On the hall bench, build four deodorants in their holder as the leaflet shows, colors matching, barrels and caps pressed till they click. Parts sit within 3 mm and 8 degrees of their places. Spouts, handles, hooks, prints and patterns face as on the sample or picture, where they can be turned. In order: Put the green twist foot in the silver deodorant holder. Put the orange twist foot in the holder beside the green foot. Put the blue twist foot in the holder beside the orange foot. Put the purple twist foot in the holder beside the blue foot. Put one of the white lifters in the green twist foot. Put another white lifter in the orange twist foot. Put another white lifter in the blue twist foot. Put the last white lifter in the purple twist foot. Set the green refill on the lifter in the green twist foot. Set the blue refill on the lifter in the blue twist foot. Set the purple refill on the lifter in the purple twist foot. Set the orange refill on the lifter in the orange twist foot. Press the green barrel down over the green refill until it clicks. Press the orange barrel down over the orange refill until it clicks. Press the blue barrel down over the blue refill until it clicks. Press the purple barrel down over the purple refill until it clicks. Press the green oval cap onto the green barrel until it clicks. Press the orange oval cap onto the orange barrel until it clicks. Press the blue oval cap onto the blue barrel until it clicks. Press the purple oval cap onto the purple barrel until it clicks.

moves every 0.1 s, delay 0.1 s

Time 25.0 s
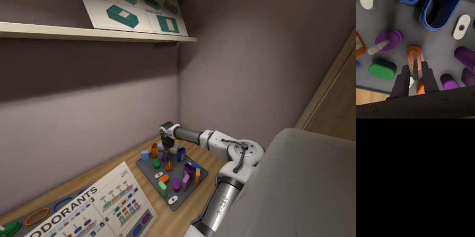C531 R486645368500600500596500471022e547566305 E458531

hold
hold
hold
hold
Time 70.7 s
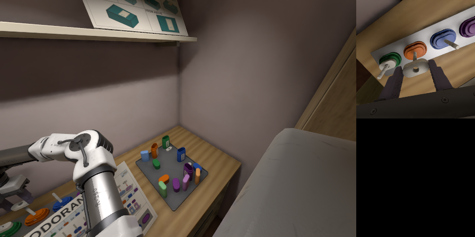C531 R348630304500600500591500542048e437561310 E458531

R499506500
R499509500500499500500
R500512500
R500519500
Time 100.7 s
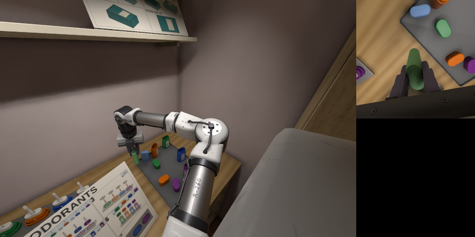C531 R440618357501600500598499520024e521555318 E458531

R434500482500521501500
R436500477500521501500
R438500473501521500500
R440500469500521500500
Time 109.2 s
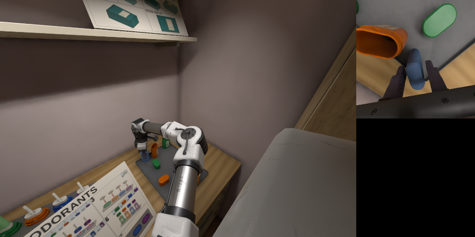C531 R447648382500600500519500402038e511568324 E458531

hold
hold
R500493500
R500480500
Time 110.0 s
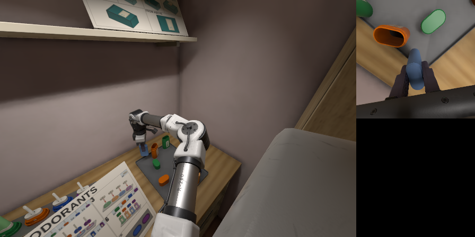C531 R446632382500600500519500402024e512561322 E458531

R479465483500497500500
R465481473499496500500
R454492464499494500500e483495502
R450497460500493500500
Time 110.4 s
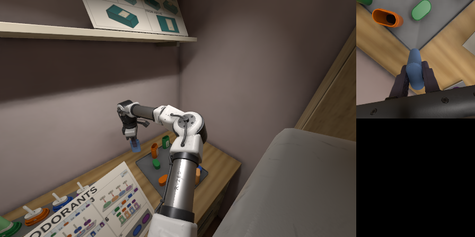C531 R436619374500600500523500403024e509552321 E458531

R449500459500492501500
R449500459500491501500
R449500459500491500500
R448500458500491500500
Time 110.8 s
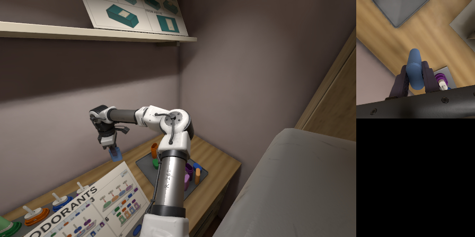C531 R415618357500600500535500406024e499551322 E458531

R448500458499491500500
R449500459499491500500
R449500460500491500500
R449501459500492501500
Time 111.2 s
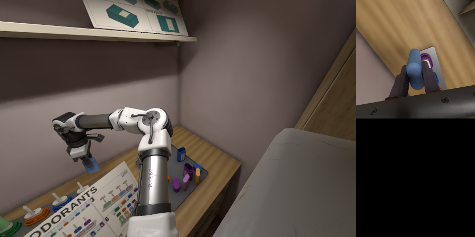C531 R393619340501600500547499412024e483550322 E458531

R450501459500493501500
R451501460500493501500
R456501464500495500500
R466501472500497500500
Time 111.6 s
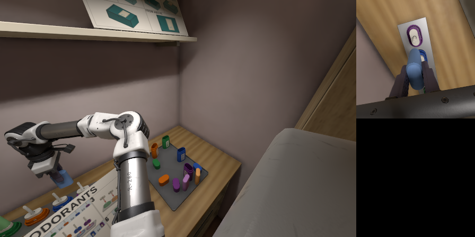C531 R373619323500600500556500417024e464551320 E458531

R479501483
hold
R499500499
hold
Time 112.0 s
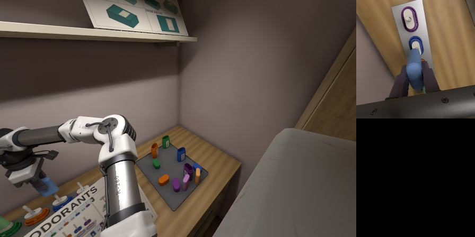C531 R365620317500600500557500418024e455553317 E458531

hold
R501503500
R502506499
R502509499
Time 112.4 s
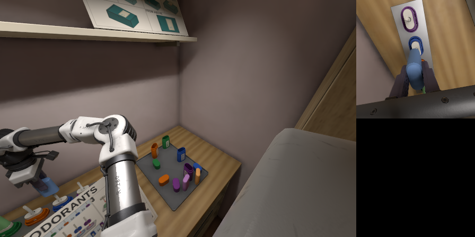C531 R365620317500600500557500418024e455553317 E458531

R501511500
R500517500
R500522500
R500525500e498514504
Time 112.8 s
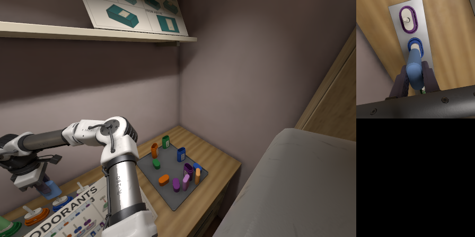C531 R366626317500600500557500418024e455555318 E458531

R500524500e499514504
R500519500e499511503
R500513500
hold
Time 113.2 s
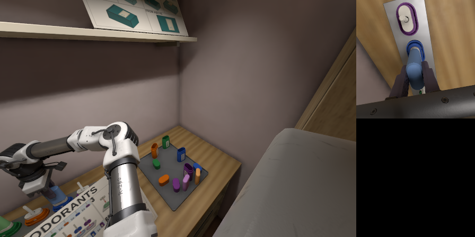C531 R366635317500600500557500418024e454560319 E458531

R500502500
hold
hold
R500503500500500500514
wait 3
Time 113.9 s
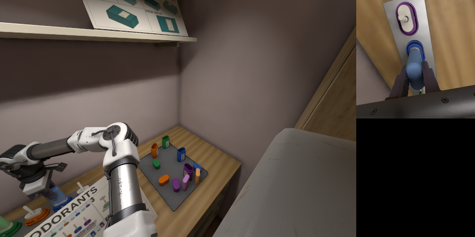C531 R366636317500600500557500418024e454561319 E458531

hold
hold
R500491500
R500479500
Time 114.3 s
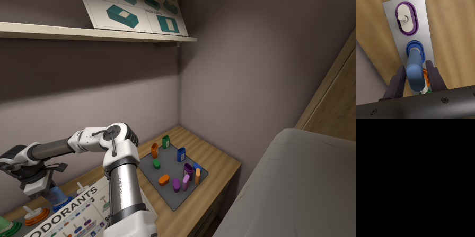C531 R366637317500600500557500418038e454561319 E458531

R505472505
R513472512500499500500
R526480525500498500500
R539490537500497500500
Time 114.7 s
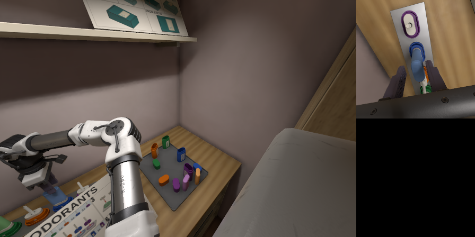C531 R369626320500600500558500419038e457556319 E458531

R549497544500496500500
R553500544500495500500
R555500541500495500500
R557500538500494499500
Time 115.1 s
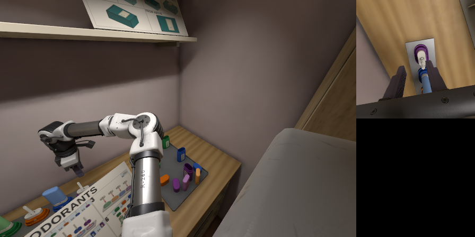C531 R390624337500600500563500422038e475554323 E458531

R559500535500494499500
R562501531500494500500e552503498
R564500526500494500500
R566500521500493499500
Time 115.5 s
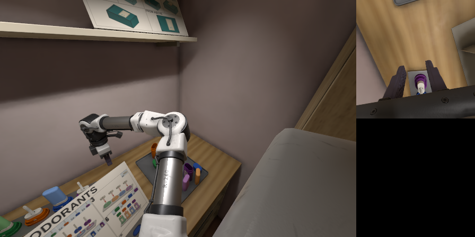C531 R415624351499600500569500428038e497554323 E458531

R566500516500493499500
R568501511500493500500
R569500505500493500500
R569500500500493499500
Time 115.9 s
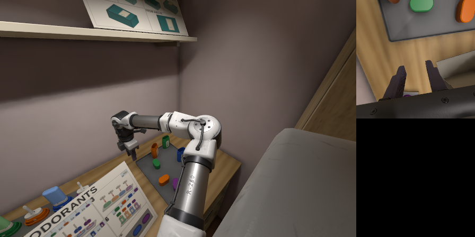C531 R443624357499600500576501435038e519553318 E458531

R568500495500494499500
R568500490499494500500
R567500486499494500500e549503461
R566500482500494499500e546505458
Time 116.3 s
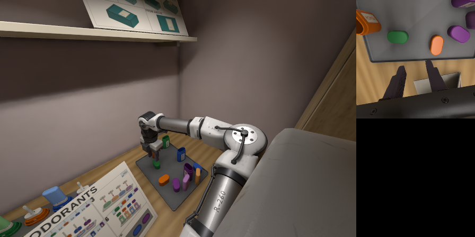C531 R471624354499600500582500443038e541553305 E458531

R565501478500495499500e543502452
R564500474500495499500
R558504474499496500500
R549510477499497500500
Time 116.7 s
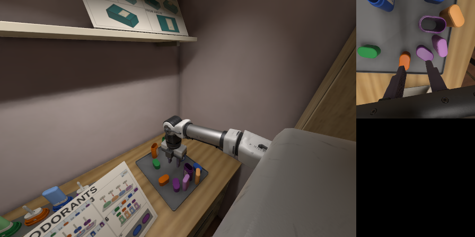C531 R498624345500600501586500450038e560554285 E458531

R535519483499498500500
R517525491
R505522498500499499500
R500512500
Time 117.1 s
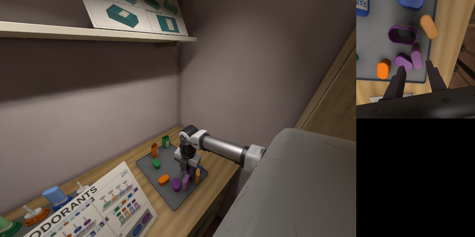C531 R510632339499600500588500452038e568557272 E458531

hold
hold
hold
R500509499
R500519497500501500500
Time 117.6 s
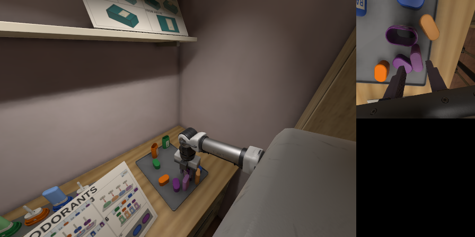C531 R510634339500600500588500452038e568558272 E458531

R500526498
R501528499
R500524500
R500517500
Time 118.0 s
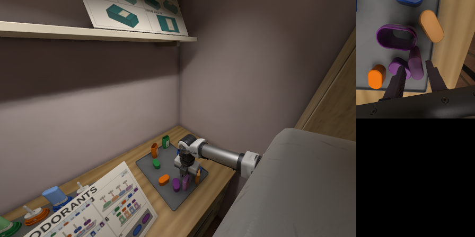C531 R510643338500600500587500451038e568563274 E458531

R500508500
hold
hold
hold
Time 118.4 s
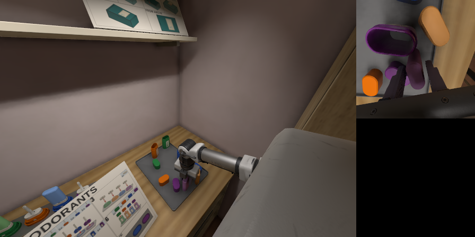C531 R510648338500600500587500451038e569565274 E458531

R500500500500500500483
hold
hold
hold
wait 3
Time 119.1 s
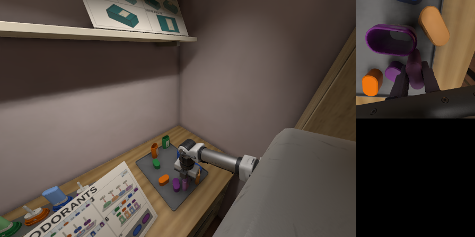C531 R510648338500600500587500451024e569565274 E458531

hold
R500493500500500500496
R500479500
R500462500e500484492
R500446501
R497438502500501500500
